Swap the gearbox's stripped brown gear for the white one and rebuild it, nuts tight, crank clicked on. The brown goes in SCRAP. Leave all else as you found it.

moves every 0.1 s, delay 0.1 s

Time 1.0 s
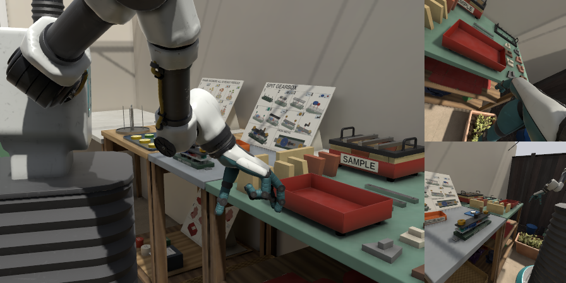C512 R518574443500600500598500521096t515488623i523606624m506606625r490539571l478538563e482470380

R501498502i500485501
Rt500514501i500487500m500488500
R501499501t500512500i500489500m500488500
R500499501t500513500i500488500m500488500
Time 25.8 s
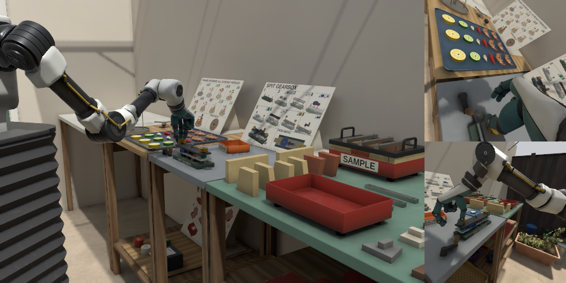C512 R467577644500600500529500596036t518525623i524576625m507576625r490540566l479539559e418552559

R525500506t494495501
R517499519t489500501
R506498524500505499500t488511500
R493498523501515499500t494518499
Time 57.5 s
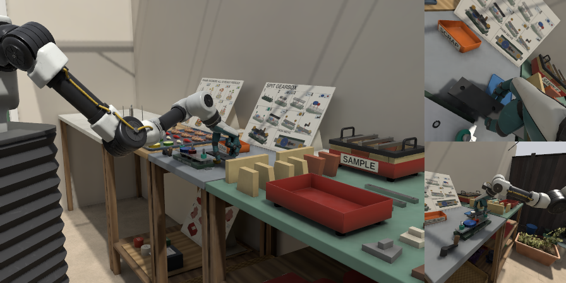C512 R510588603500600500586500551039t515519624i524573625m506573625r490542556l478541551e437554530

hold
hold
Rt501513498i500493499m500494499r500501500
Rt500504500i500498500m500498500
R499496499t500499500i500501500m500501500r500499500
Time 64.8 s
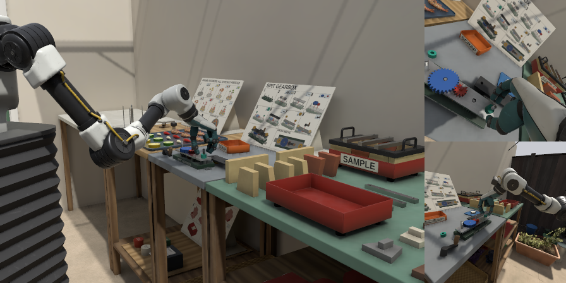C512 R491581602500600500586500552032t515524624i524571625m506570625r490540566l479539559e430561525

R499500500t500504500i500497500m500495500
Ri500497500m500495500
Rt500504500i500497500m500495500
Rt500504500i500497500m500495500
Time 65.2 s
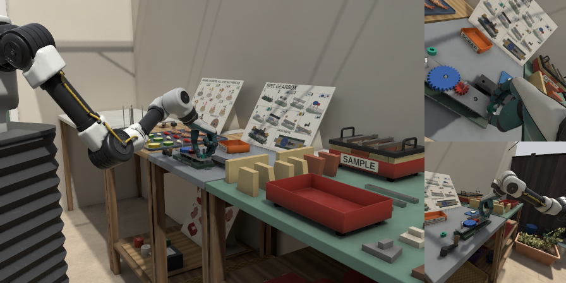C512 R491584602500600500586500552019t515530624i524566625m506562625r490540566l479539559e429561525

Rt500501500i500497501m500498500
Rt500499500i500497501m500501500
Ri500496500
Ri500494500
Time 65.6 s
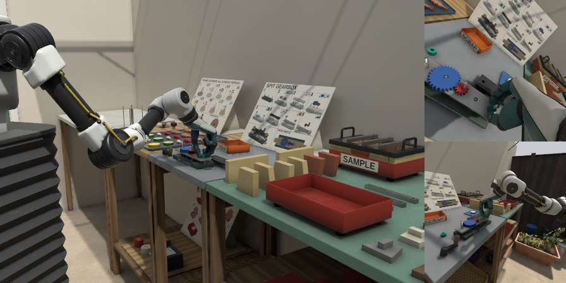C512 R491583602500600500586500552016t515531625i524563626m506560626r490540566l479539559e429561525

Ri500494500
Rt500503499i499499499m500498499
R499499500t500507498i499498498m500496498r500500499l500500499
Rm500497499r500500497l500500497
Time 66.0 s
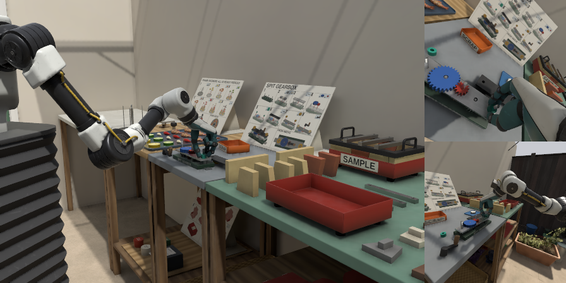C512 R491583602500600500586500552015t515530625i524558626m506562626r490540566l479539559e429561525

Rm500497499
Rt500506499i499497499r500500497l501500497
Rt501507498m500496498r500500497l501501498
R499494499l501501498
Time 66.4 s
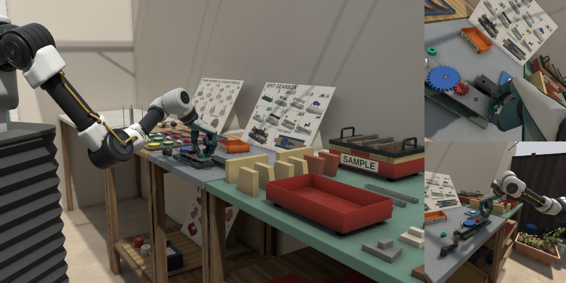C512 R491584602500600500586500552013t515532624i524559625m506561625r490540563l479539556e429561525

R499486499r500500497l500500498
R499475499t500506499l500500498
R499466500
R501466507r500501498l500501498
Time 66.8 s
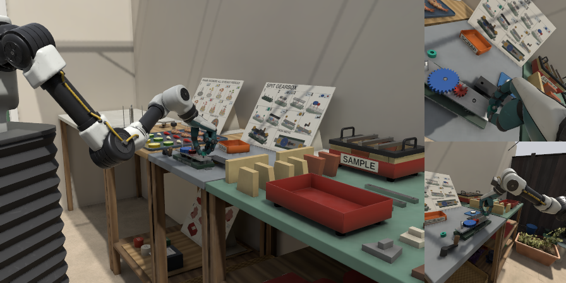C512 R491580602500600500586500552013t516532624i523559625m507560625r490540559l479540554e430560525

R504474520
R508486535
R511494548t500507498r499501499l500501499
R513502555t500508498
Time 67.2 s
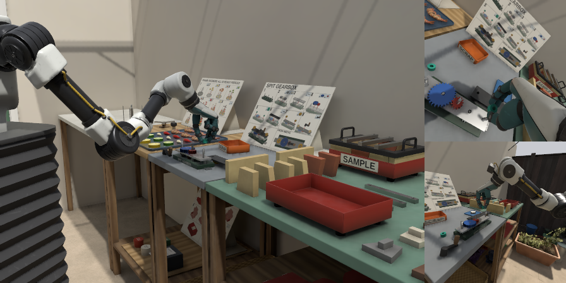C512 R492571606500600500586500552013t515532624i523558625m507560625r490541558l479541552e431557535

R513509557t500509497m499496499
R513516553500501499500t500510497i500496499m499495499r500501499
R511523546t500510497m500494498
R509528537r500501499
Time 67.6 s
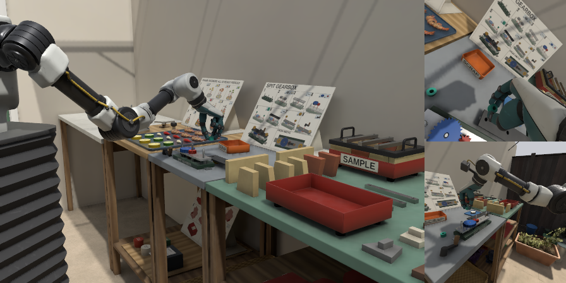C512 R498574629499600500586501551012t515533624i523559625m506561625r490542557l478542551e428547557

R505535526r500501499
R503536516
R500532507
R499522502
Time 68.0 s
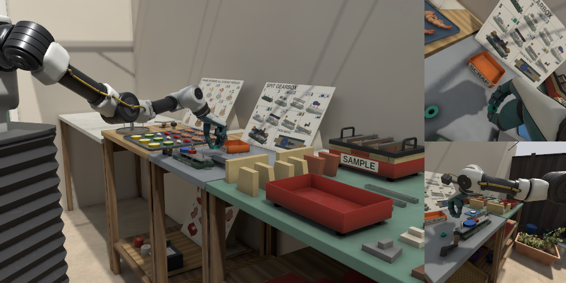C512 R501586640499600499586501551012t515533624i524558625m507561625r490543556l478542551e427537567

R499512499
Rt500506498i499497499m499495498
hold
hold
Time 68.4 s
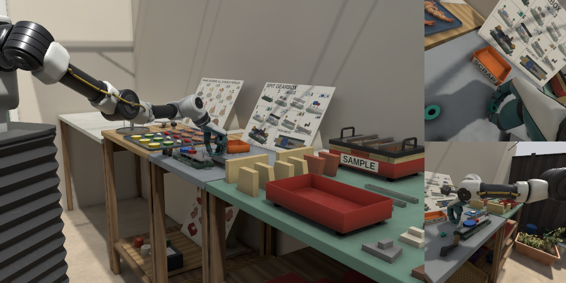C512 R501593641500600500586500551012t515533624i524558625m507561625r490543556l478542551e426536569

Ri500498499
hold
R498498498
hold
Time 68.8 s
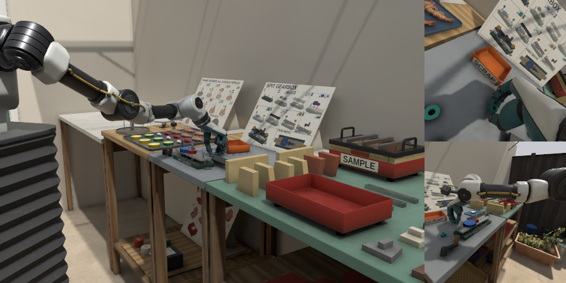C512 R501593641500600500586500551012t515532624i524558625m506560625r490543556l478542551e426536569

R499498498
hold
hold
hold
R498497499t500505499i499499500m500497499
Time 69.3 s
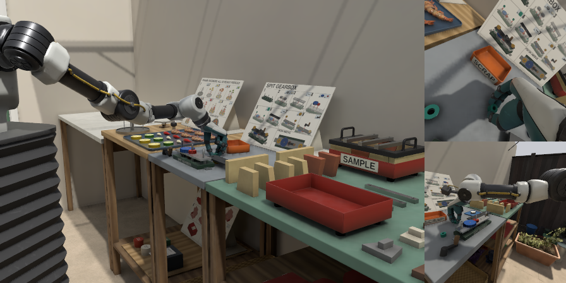C512 R501593641500600500586500551012t515532624i524558625m506560625r490543556l478542551e426536569

Rt500501500i500499500m500499500
R498496499t500499500i500501500m500501500
R498494499t500497500i500503500m500503500
R498487499t500495500i500507500m500507500r500500501
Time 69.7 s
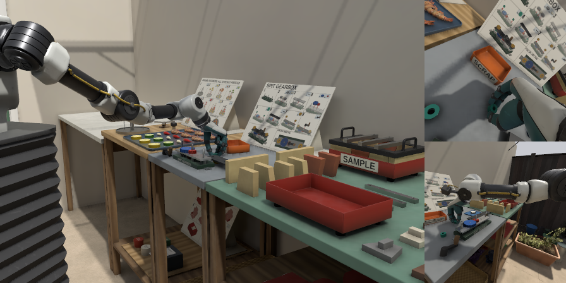C512 R501592641500600500586500551014t515531624i524559625m506561626r490543556l478542551e426536568

R498478498t500498500i500503500m500503500r500499502l500499501
R494465494t500491500i500510500m500509500r500500503l500499503
R488457488t500493500i500509500r500499503l500499503
R479459480r500497504l501498506
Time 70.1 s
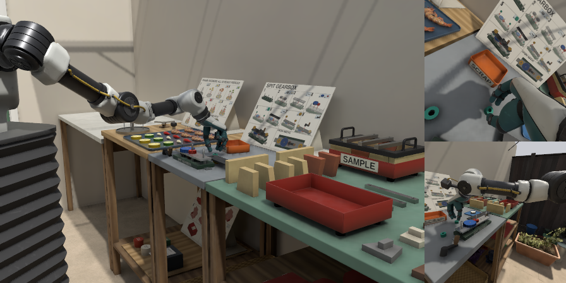C512 R501586640500600500586500551025t515526624i524565625m506567626r490542558l478541552e426538567

R471467473r500497504l500500503
R465478467r500499504l500500503
R462486463r500500502l500500502
R464496465499499501500r500500502
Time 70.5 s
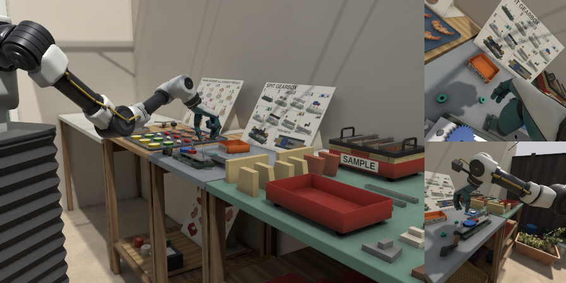C512 R493574633501600501586499551037t515521624i524573625m506573626r490539562l478540557e424549558

R470504472r500500502
R481514483l501500501
R490523492
R496525498
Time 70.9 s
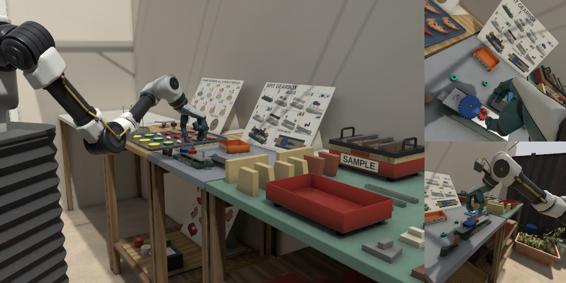C512 R482573621501600500586499552038t515520624i524573625m506573626r490540565l478539559e419559547

R498522499t500502501i500499501m500497500
R499514499t500504501i500496501m500495500r500500501
R499507499t500505500m500495500
Rt500507500i500493500m500495500
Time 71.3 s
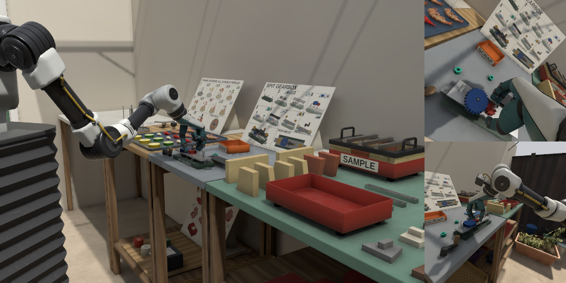C512 R480582620500600500586500552036t515521625i524572626m506571626r490540565l479539559e417561545

Rt500506500i500493500m500495500
Rt500505500i500493500m500495500
Rt500505500i500493500m500494500
Rt500501499i499498499m500494499
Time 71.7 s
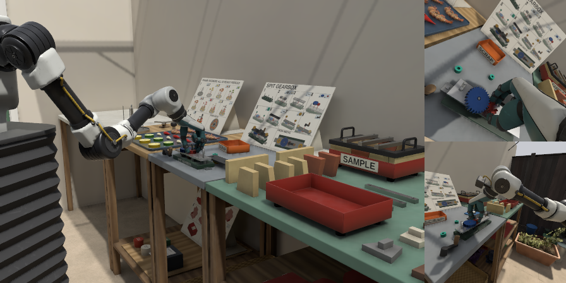C512 R480584620500600500586500552021t515528625i524564626m506564626r490540566l479539559e417561544

Rt501506499i499496499m500498499
Rt501510497i499495498m500498498r500501498l500500498
R499495499t501511497i499494498m500498498r500500497
R499488500r500500497l501500497
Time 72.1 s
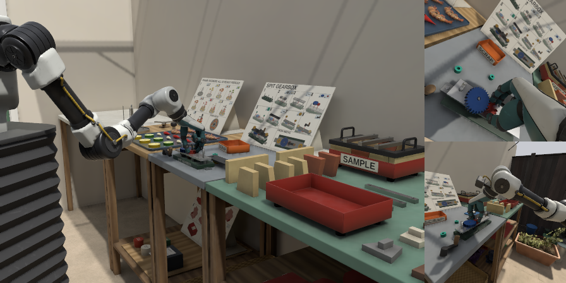C512 R480584620500600500586500552019t515529625i524563626m506563626r490540566l479539559e417561544

R499478500m500496498r500500497
R499469500m500496499r500500497l501500498
R503467502500502500500i499493498r500500497l500500498
R515475509500507500500r500500497l500500498
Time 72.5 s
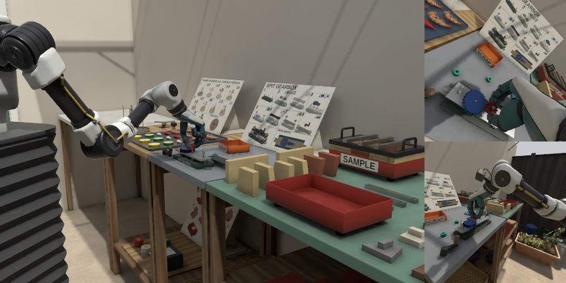C512 R480579620500600500586500552018t514530624i524563626m506563625r490540562l479539556e418560546

R528490517500514500500t502510498r500500497l500500498
R535507521500519500500r500501497l500501498
R536519522500522500500t502511497i498492498l500501498
R529531517500522499500t502512497m500496499
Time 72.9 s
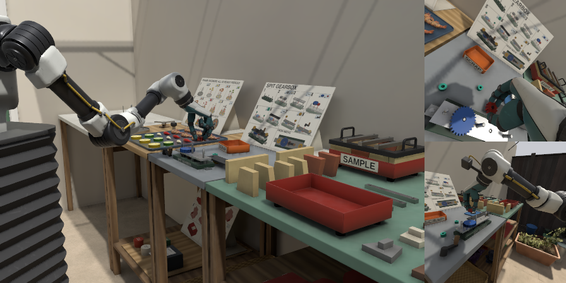C512 R487572624500600500591501542018t514530624i525563626m506562625r491540559l479540554e422552555

R520540512500521499500r499501499l500501499
R510542506501516499500m500496498l500501499
R503534503501509499500r499501499
R500520500
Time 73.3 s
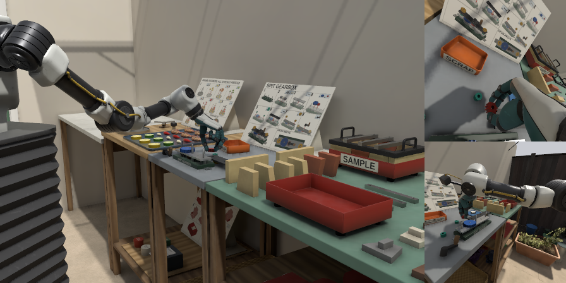C512 R498587630499600499599501513018t514530624i524563626m506562625r490541557l478541552e423543565

R498509499
Rr500502499
hold
hold
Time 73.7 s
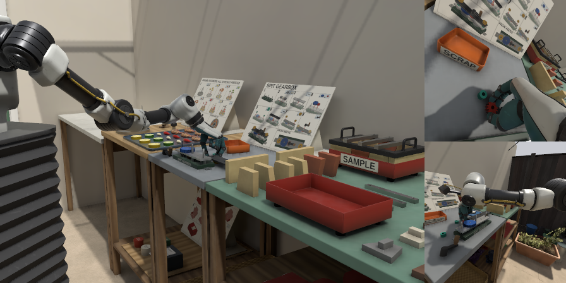C512 R499593631500600500599500510018t514530624i524563626m506562625r490542556l478542551e422543565

R499497500t501508498i499494498m500497499
Rt500502500i500498500m500499500r500499500
R499496499t500499500i500501500m500501500
R499494499t500497500i500504500m500504500
R499487499t500495500i499507500m500506500
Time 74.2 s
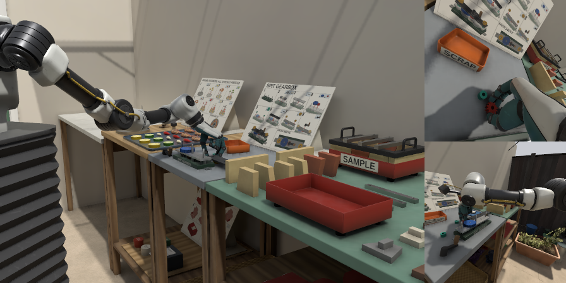C512 R499592631500600500599500510019t514529625i524563626m506562625r490543556l478542551e422543565

R497478499500499500500t501499500i500502500m500502500r500499502l500499501
R490464498500493500500t501492499i500508499m500509500r500499504l500499503
R481455497500485500500t501482499i500518499m500519500r500497504l500499503
R466456496500478500500t500481500i500519499m500520500r500499506l501499506
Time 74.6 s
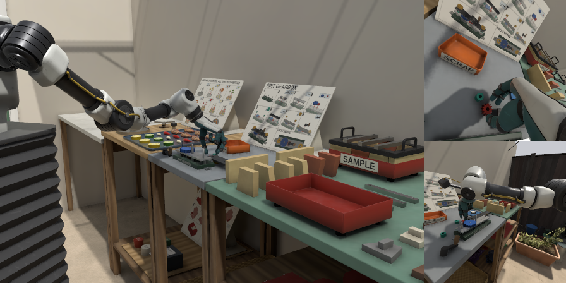C512 R498587631500600500599500511027t515526625i524568626m506567625r490541557l478541552e422544564

R452467495500474500500
R447483496500475500500
R453497496499480500500r500500502l500500502
R469512498499488501500r500500502
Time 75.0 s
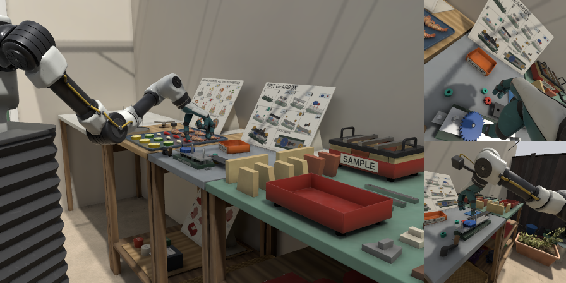C512 R485573629500600501592499538066t515507625i524587625m506587625r490540564l479540558e417554557

R485522499
R495525500l500499501
R498522499t500503500i500495500m500496500
R499513499t500504500i500494500m500495500
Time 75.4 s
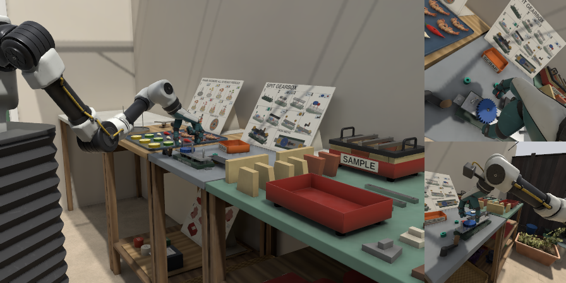C512 R475578628500600500586500551067t515506625i524588625m506588625r490540565l478540559e412558553

R499505499t500504500i500494500m500495500
R499500500t500504500i500494500m500495500
Rt500504500i500495500m500495500
Rt500504500i500495500m500495500
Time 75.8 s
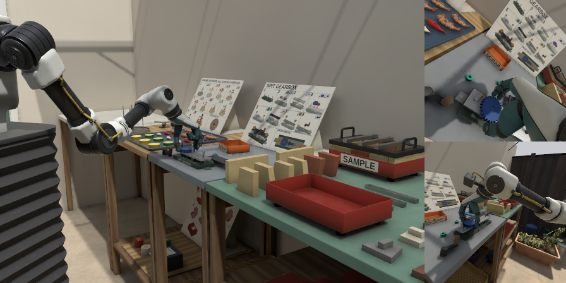C512 R475584628500600500586500551057t515510625i524581625m506582625r490540566l478539560e412559552

Rt500504500i500495500m500495500
Rt500504500m500495500
Rt500499500i499501500m500499500
Rt500504500i499499500m500499500l501500499
R498495499t501509499i499496500m500497499r500501498l501501498
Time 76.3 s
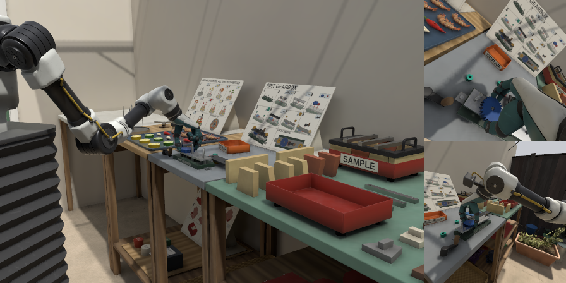C512 R475584629500600500586500551049t515513625i524576625m506576625r490540566l478539560e412559552

R498488499t501512499i500494500m500495499r500500497l501500497
R499478499i500494499r500500497l501500497
R499468500t500512499i499491499m500493499r500500497l501500497
R501464495500501500500r500500497
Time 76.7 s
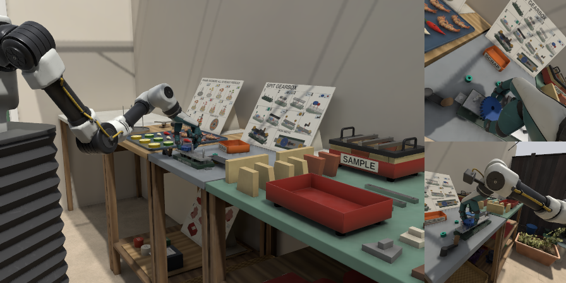C512 R475582628500600500586501551047t515515625i524577626m506577625r490540563l479539558e412559553

R506466485500506500500t500512498i499492499r500500497l500500498
R513474471500513500500i499493499r500500497l500500498
R519482458500519500500
R523492449500523500500r500501498l500501498
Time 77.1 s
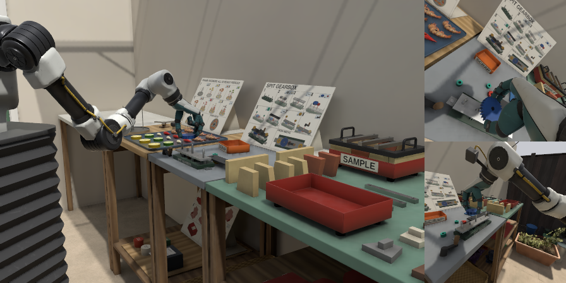C512 R478569624500600500589500545047t515514624i524575626m506576626r490540560l479539554e416557553

R525499445500526500500
R525506445499528500500
R523513448499528500500m500494498r499501499l500501499
R522520451499527500500
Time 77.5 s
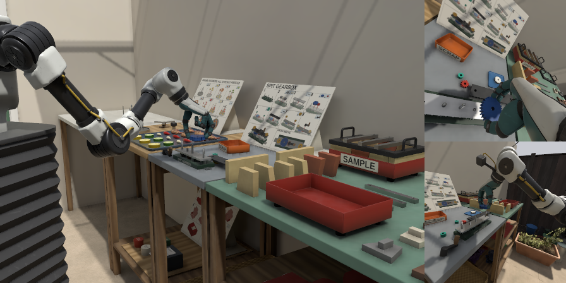C512 R487568604500600501599500514047t515514624i524575626m506576626r490541558l479540552e424559542

R520529455500526500500
R517536462500524500500i500494499r500501499l500501499
R511541474499520500500
R506539485499514500500
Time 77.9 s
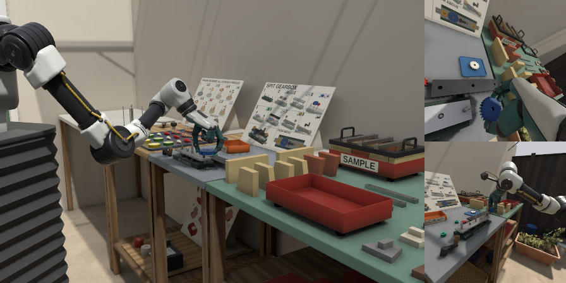C512 R496579587500600501598500480047t515514624i524575626m506575625r490542557l478541552e429560530

R501531494500508499500
R499521498500503499500
hold
R499501500
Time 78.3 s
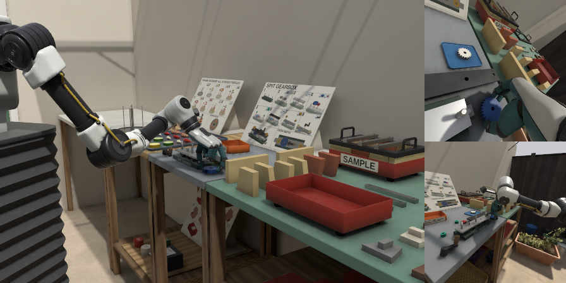C512 R498591583500600500594500467046t515514624i524575626m506575625r490542556l478542551e426562528

hold
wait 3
R499499501
hold
Rt502513499r500501499
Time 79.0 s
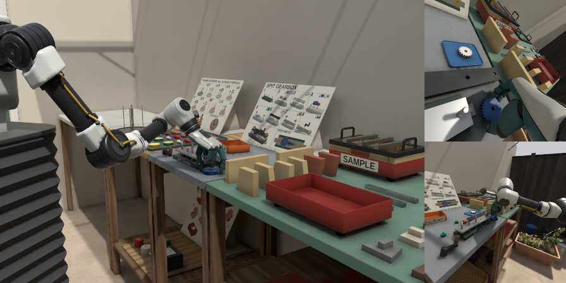C512 R498592583500600500594500467047t514514624i524575625m506575625r490542556l478542551e426562528

hold
hold
R499498500t501508499i499496499m500497499
R499497500t500501500i500499500m500499500
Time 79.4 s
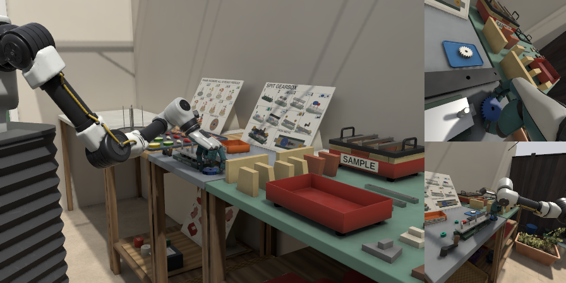C512 R498592584500600500594500467047t515514624i524575625m506576625r490543556l478542551e426562529

Rt500498500i500502500m500502500
R499494500t500496500i500504500m500504500
R499487499t500493500i500510500m500509500r500499502l500499501
R499477501500499500500t500498500i500504500m500503500r500498504
R495466508500491500500t500501500i500502500m500502500l501498505
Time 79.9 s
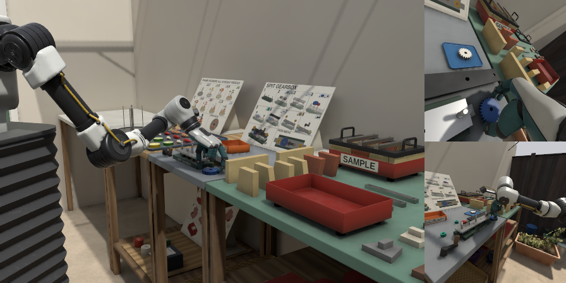C512 R498590584500600500594500467059t515508625i524582626m506582625r490542557l478541551e427562529

R491458517500482500500t500503500r500499506l501499503
R485460529500474500500r500499505l500499503
R481467538500470500500r500500504l501498503
R477479545500468500500r500500502
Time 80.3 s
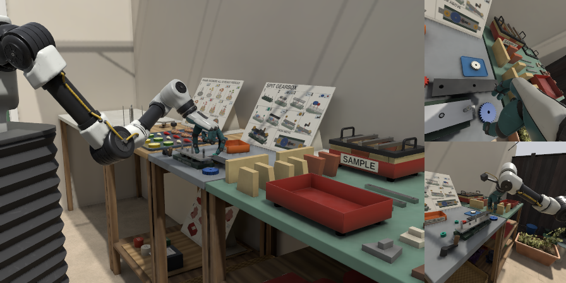C512 R495578589500600500599500486057t515510624i524582625m506582625r490540562l478540555e428560531

R477485547500468500500r500500502l501499502
R476491548500468500500r500500502l500500501
R477496547501470500500
R479502542501475500500l500501501
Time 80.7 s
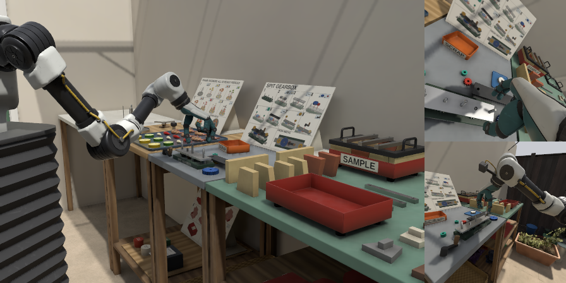C512 R486572609500600499595500532057t515511624i524582625m506582625r490540566l479538558e423560541

R484509533501482500500
R490520519500490500500l500501501
R495531507
R498533500501499500500
